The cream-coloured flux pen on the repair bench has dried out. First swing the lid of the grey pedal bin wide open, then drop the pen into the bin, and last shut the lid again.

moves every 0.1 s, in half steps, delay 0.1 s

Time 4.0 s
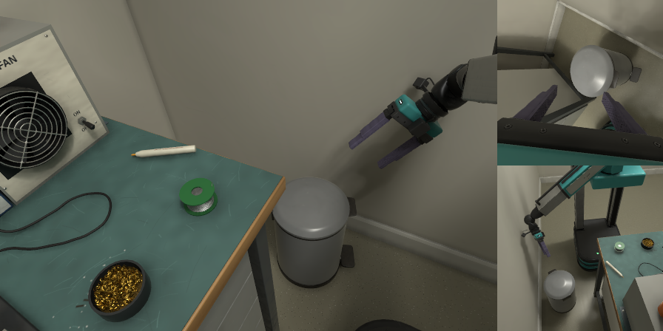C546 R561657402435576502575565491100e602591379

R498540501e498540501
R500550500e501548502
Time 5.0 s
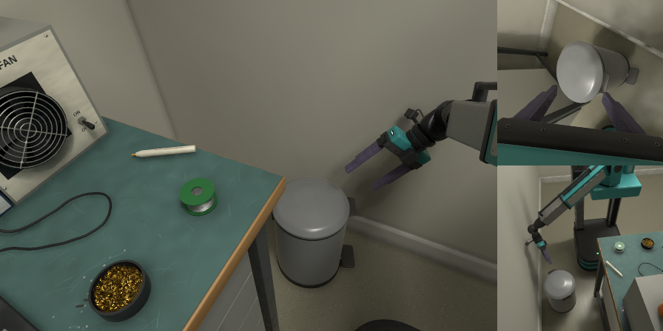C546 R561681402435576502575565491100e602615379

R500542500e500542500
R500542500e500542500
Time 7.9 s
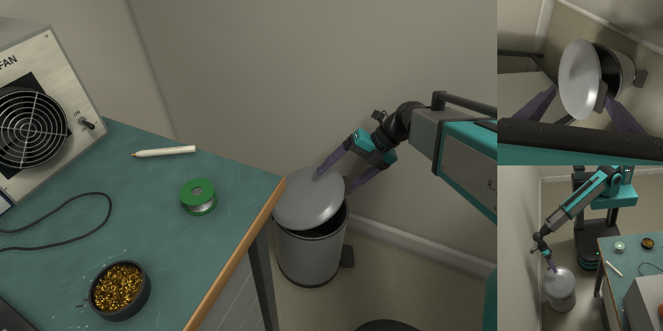C546 R538673405442581504581558491104e578607379

R423420509
R418426509501500497500
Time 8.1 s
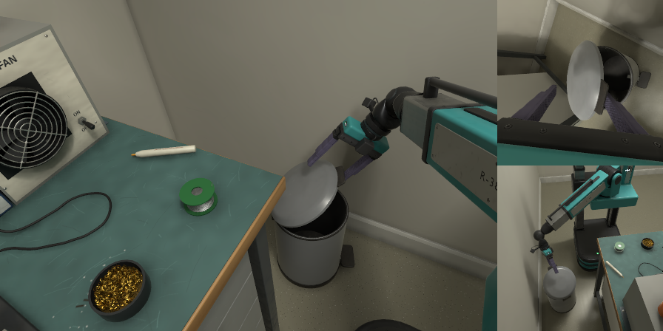C546 R532667405443582505582557491104e570599379

R415432510501500496500
R409438512501502496500
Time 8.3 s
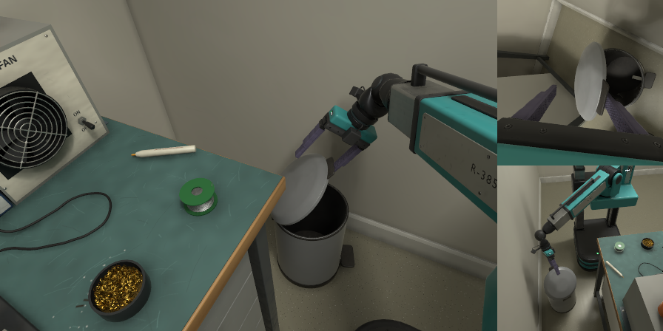C546 R521657407445584505583555491103e561592379

R405448513501502497500
R401456512501500497500
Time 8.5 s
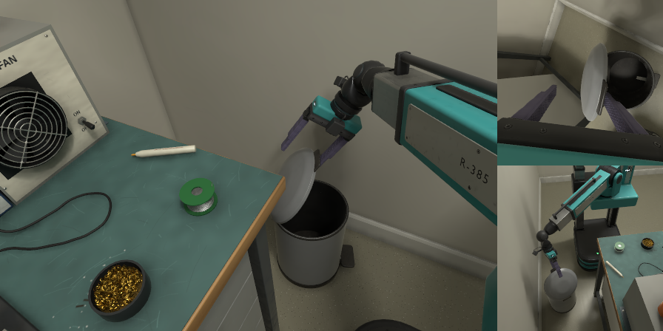C546 R511651408447585505584553490103e552586380

R399466513501500496500
R399476513
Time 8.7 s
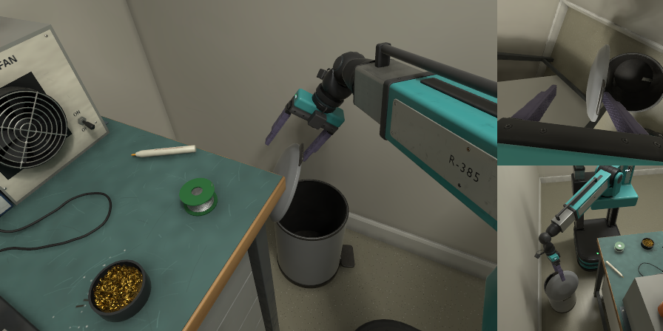C546 R503648409448585505585552490103e542583382

R410486509499500498500
R427494508499500498500
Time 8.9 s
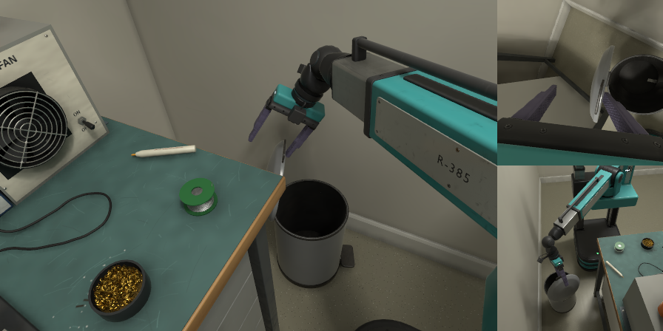C546 R492646410450586505586551490103e533581383

R447498505
R466498505500500500500
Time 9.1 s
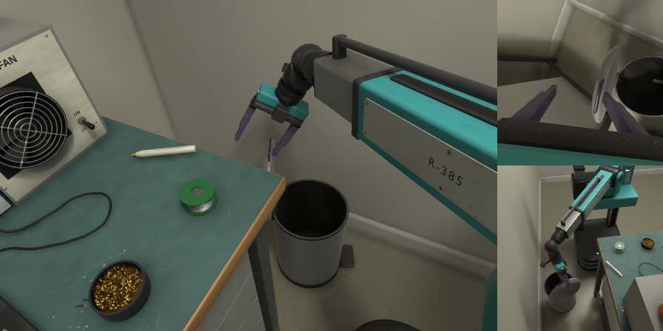C546 R485646411451587505586550490103e527581384

R486498503
R496500499
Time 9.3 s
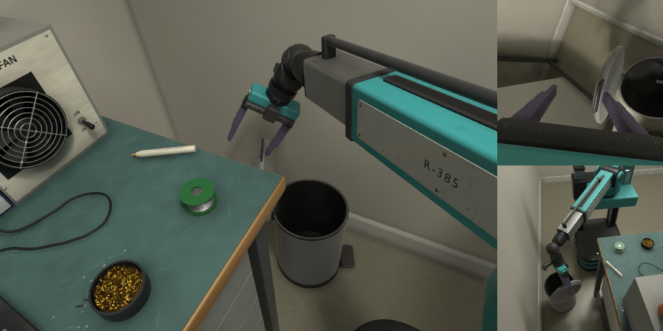C546 R482646411451587505586549490103e525580385

hold
R500500500
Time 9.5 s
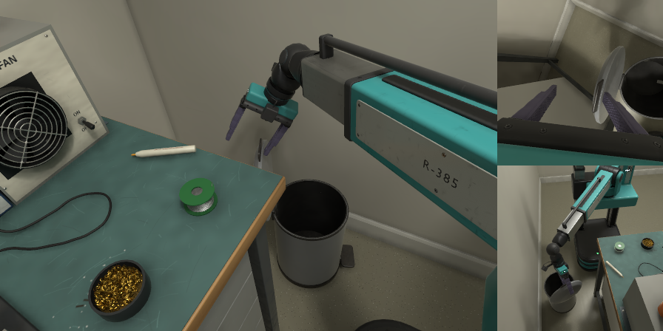C546 R482646411451587505586550490103e525581384

R500498500
R504490499
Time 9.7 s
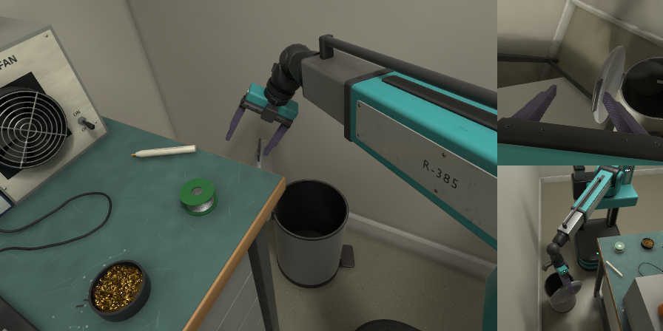C546 R482646411451587505586550490103e525580384

R509476497499502498500
R513454489497504497500
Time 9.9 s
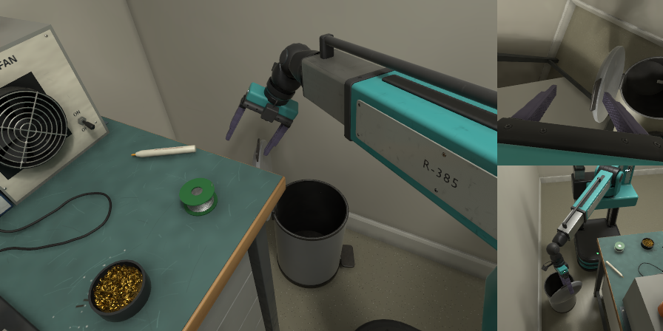C546 R483644411451587505586550490103e526578384

R511438482494508496500
R502432474491520492500
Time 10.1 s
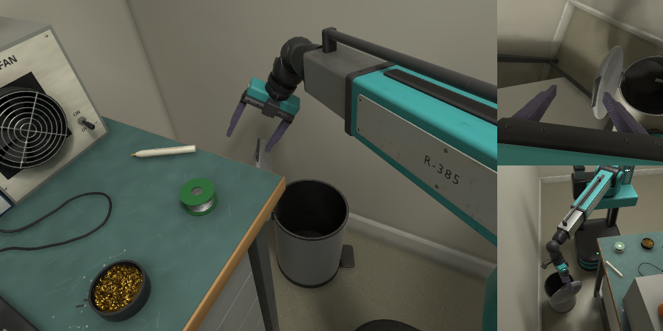C546 R484639409452588505587548487103e526572382

R494434470488530489500
R487436468487534487500
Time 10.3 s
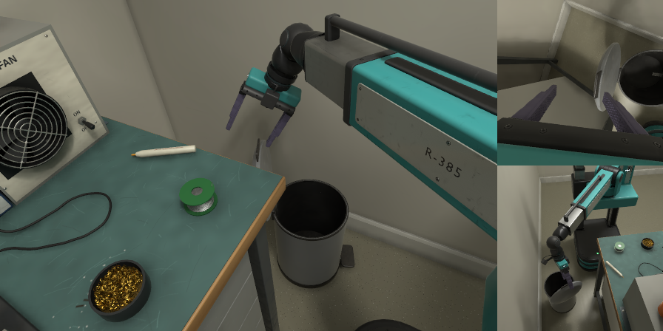C546 R484629406457590506586543475103e523565378

R482438466487534487489
R477440463490534489500
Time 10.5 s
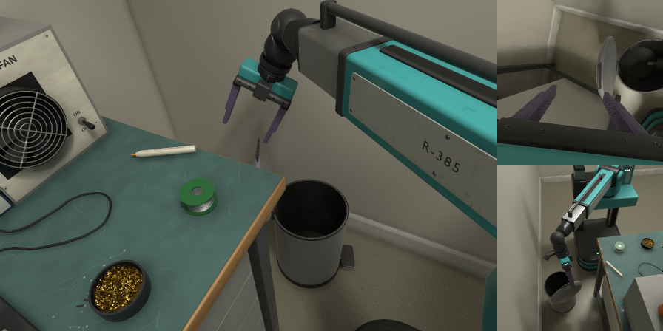C546 R482624403461592507585539465103e519558374

R475442462490536489479
R471444459488536489500
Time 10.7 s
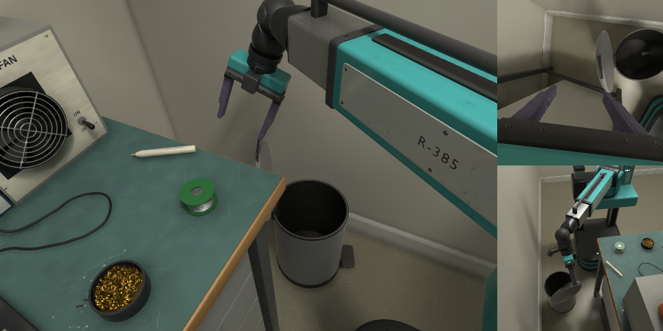C546 R480618399466594508581534453091e514551370

R471444457488536489489
R468444456490536489500
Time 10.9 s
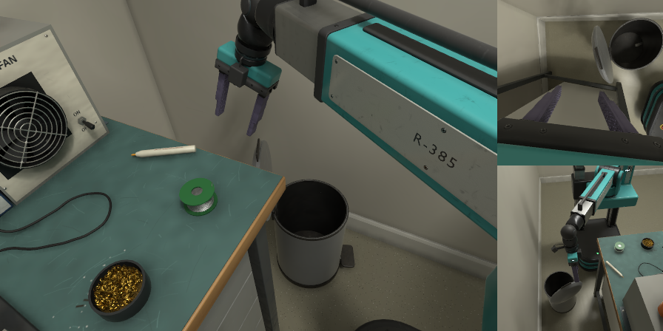C546 R476610393472596509574527438071e508545366

R466444455490536489490
R463448453490536489500
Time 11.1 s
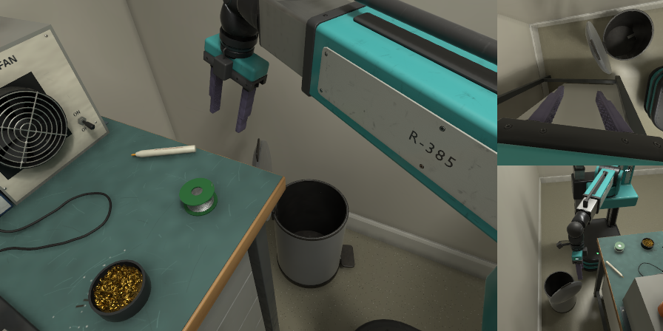C546 R474606390476597509568523430062e502539362

R462448451490536489489
R462448450490536489500
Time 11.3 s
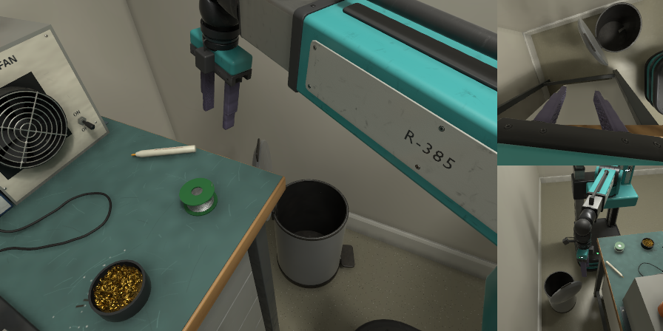C546 R470600385482598508559518421052e495534358

R461450448490536491495
R458452445490538491500
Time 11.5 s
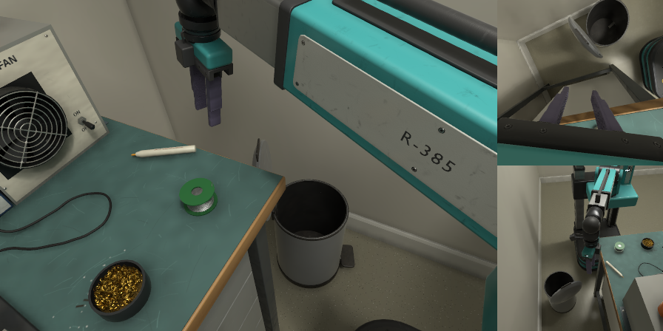C546 R466594379487599507548513413045e489529354

R457450443490538491500
R457452441490536491500
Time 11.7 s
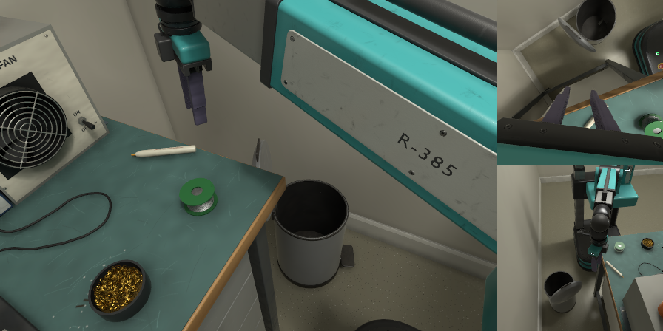C546 R460588371492600505532507406045e482524351

R457454441493536492500
R459460446493534492500
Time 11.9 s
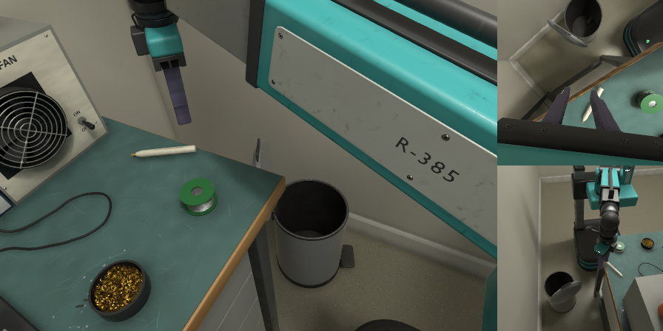C546 R457584367495600503523504403045e476519346

R465466453494528494500
R475478464494520496500
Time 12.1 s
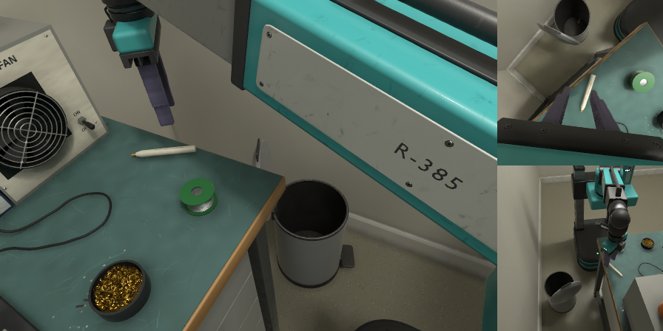C546 R452580361499600502511502401045e470516344

R483488476497512499500
R492494490498506501500
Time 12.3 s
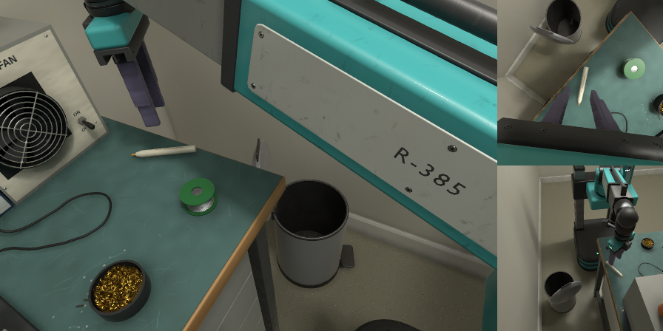C546 R450578358500600500504500400045e468515342

hold
R500500500500500500500
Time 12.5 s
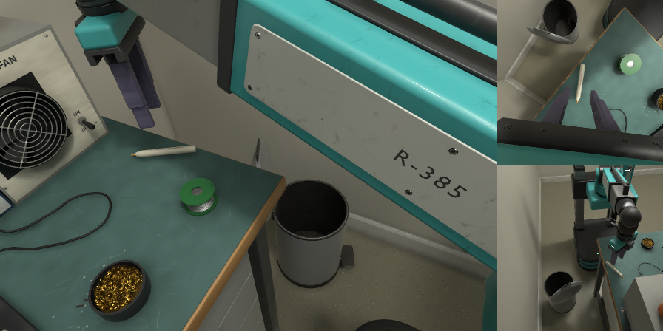C546 R449577357500600500503500400045e468514342

hold
R500500500500500500489
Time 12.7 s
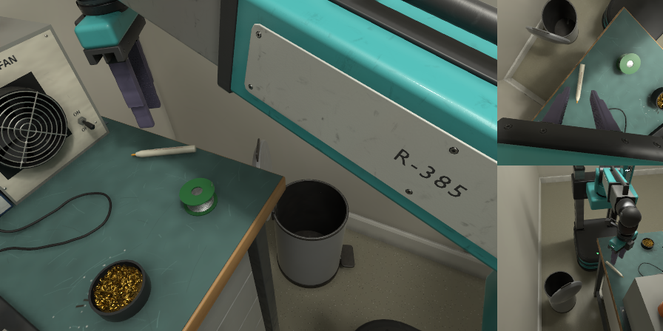C546 R449577357500600500503500400045e468515342

R501508502
R501520502500500500487
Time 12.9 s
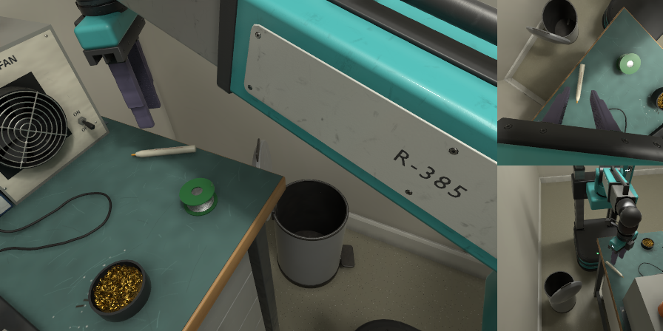C546 R449577357500600500503500400045e468515342

R500540500
R500556500
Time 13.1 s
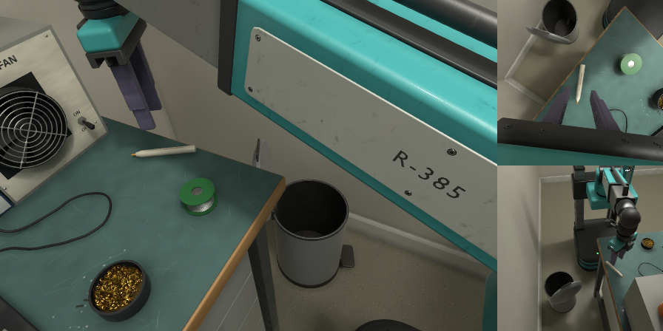C546 R449582357500600500503500400032e468518342

R500564500
R500564500
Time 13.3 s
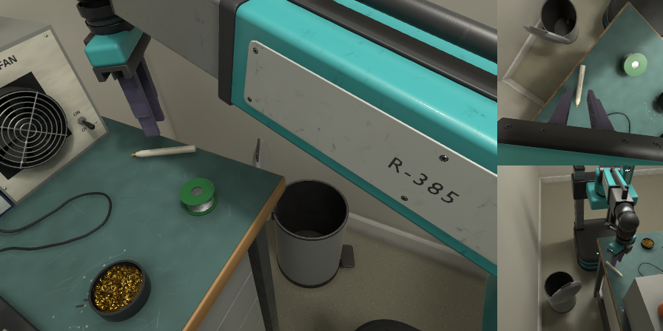C546 R449587357500600500503500400032e468524341

R500556500
R500542500
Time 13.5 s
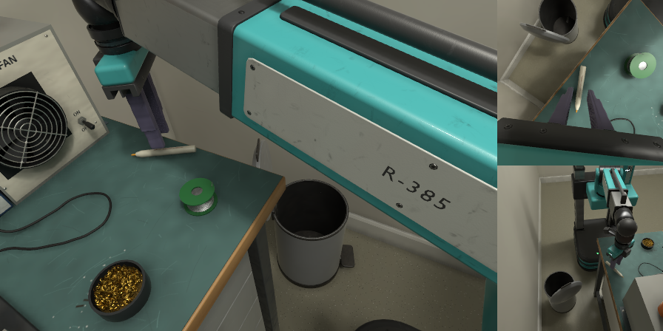C546 R449594357500600500503500400032e468530341

R500528500
R500520500
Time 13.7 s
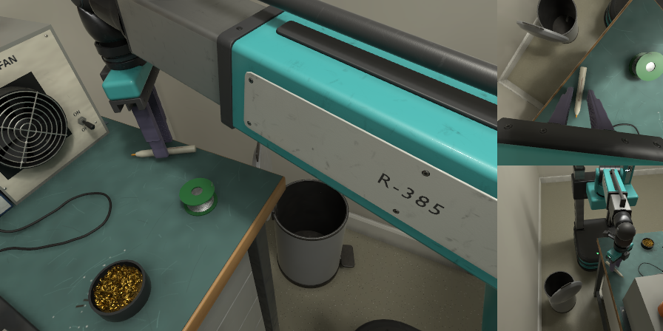C546 R449598357500600500503500400032e468533341

hold
hold
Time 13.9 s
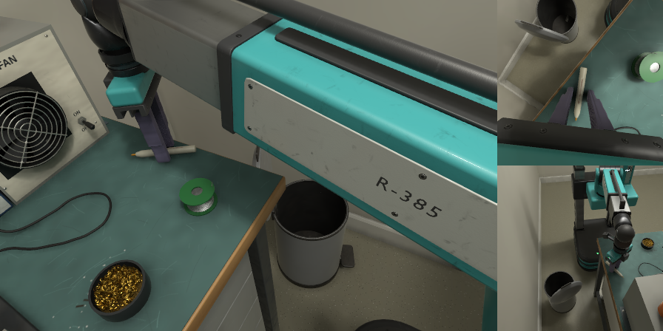C546 R449600357500600500503500400032e468534341

R500500500500500500468
hold
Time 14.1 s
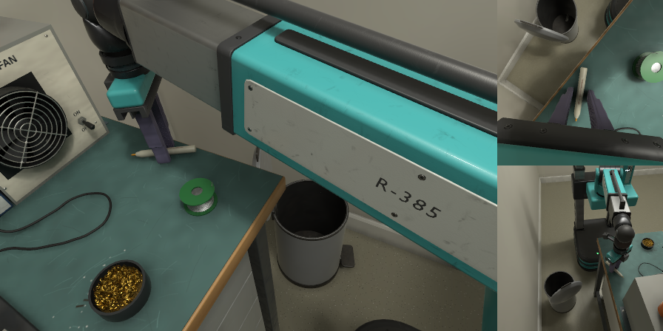C546 R449600357500600500503500400032e468534341

hold
hold
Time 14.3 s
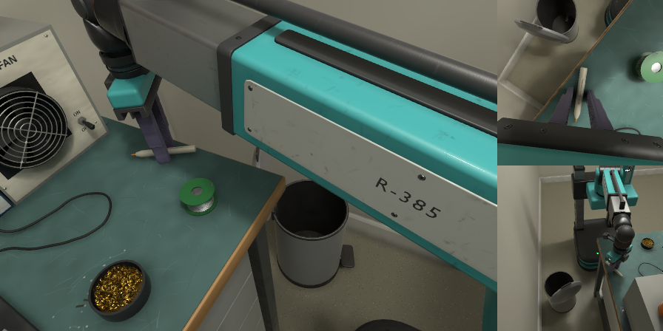C546 R449600357500600500503500400013e468534341

hold
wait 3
R501488502
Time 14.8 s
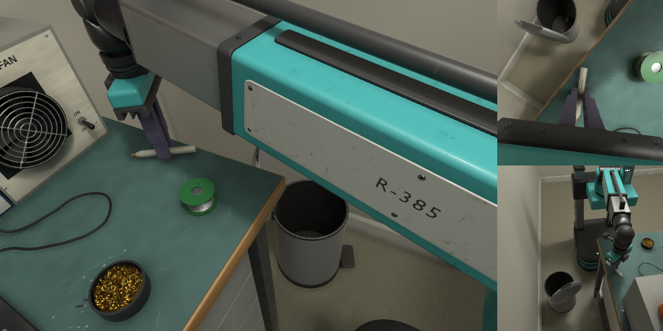C546 R449600357500600500503500400013e468534341

R506476506499502504500
R523468520500506506500
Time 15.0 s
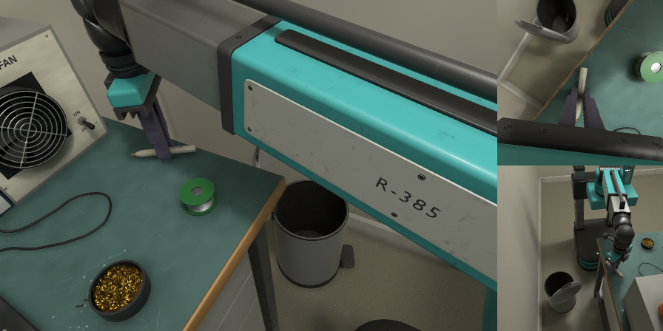C546 R450598357500600500502500400013e470532342

R541468535501508508500
R562484551501504510500
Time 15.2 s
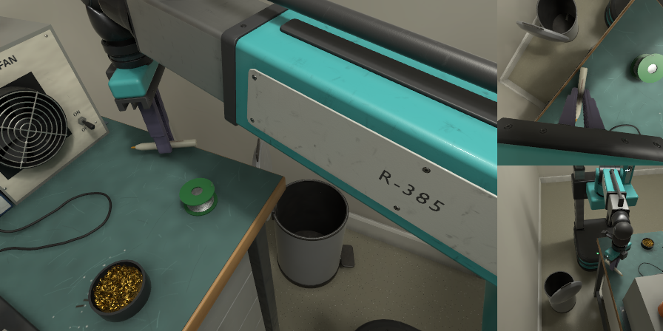C546 R453595360497600500500500400013e475529344

R577506560504496513500
R582526563509488514500
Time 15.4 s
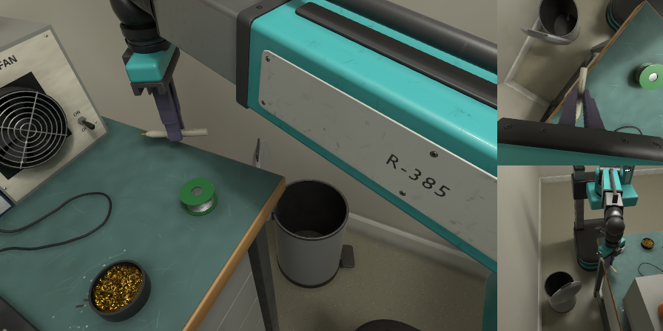C546 R462594367491600501500501400013e485529349

R582538561511482513500
R579548558513478513500
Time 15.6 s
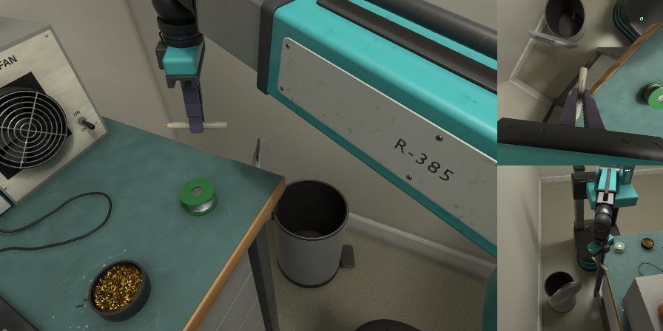C546 R471598374485599504506505400013e496533352

R577556554512476511500
R574562551514476510500
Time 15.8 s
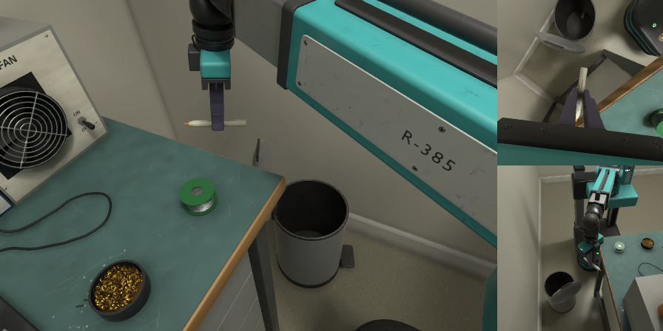C546 R477602378481598506513509401013e507539354

R571566548514476510500
R570570544513474508500
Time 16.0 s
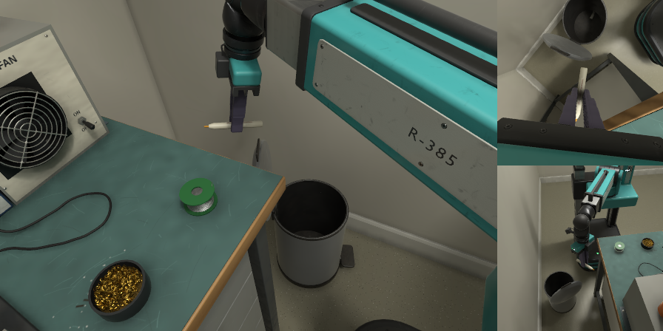C546 R485609384477597509521514403013e516546357

R569574542513474506500
R566578539515474506500
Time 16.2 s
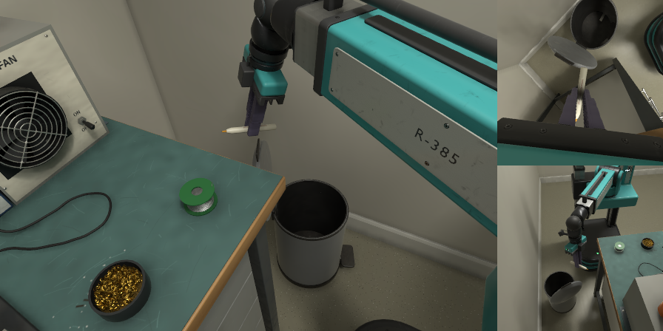C546 R492617388473596511530519407013e525553359

R563582536514472504500
R560584533514470504500
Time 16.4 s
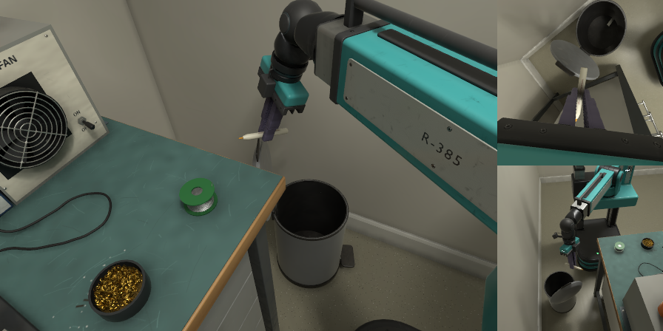C546 R499626392469594513538525411013e532561361

R557586531514470504500
R554590528513470502500
